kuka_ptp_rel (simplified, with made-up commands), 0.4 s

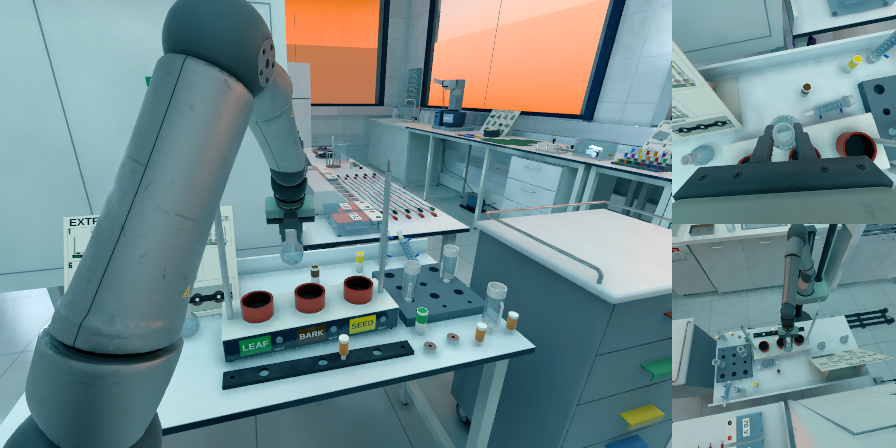R joints 53 25 31 104 -6 28 -18, 575 -250 234, 47 -5 -88, -10 -99 0, 27. Torso joints 465. Base. Camera -201 -156 569, 90 -25 -36, -26 -97 1

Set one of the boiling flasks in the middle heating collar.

PTP_REL {A1 11.01, A2 -2.59, A3 3.71, A4 9.32, A5 5.02, A6 -5.53, A7 -9.48}
GRIP(0.0)
